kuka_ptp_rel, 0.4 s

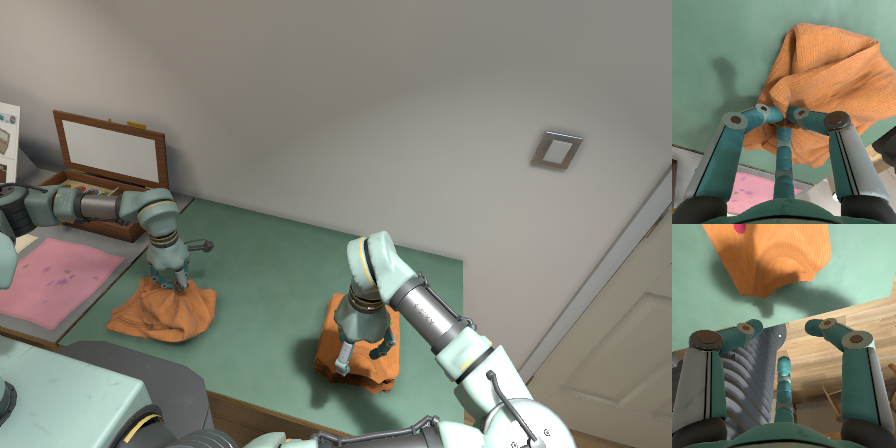R joints 125 73 -107 127 -113 121 -32, 344 -355 186, 0 0 -100, -71 -70 0, 55, tips 0 -36 147, 31 18 147, -31 18 147. L joints 87 31 -89 105 -127 107 -82, 480 115 50, 0 -3 -100, -52 -86 3, 4, tips 0 11 145, 8 -4 143, -9 -5 144. Torso joints 263. Base. Camera -70 -363 819, 76 13 -63, 25 -96 10

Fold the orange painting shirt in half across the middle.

R: PTP_REL {A1 -0.13, A2 0.05, A3 -0.04, A4 0.06, A5 -0.04, A6 -0.16, A7 0.09}
R: GRIP(55.4)
L: PTP_REL {A1 -1.90, A2 3.40, A3 2.63, A4 1.01, A5 0.51, A6 -0.96, A7 -4.63}
L: GRIP(0.0)
SET_torso({t1 1.0})
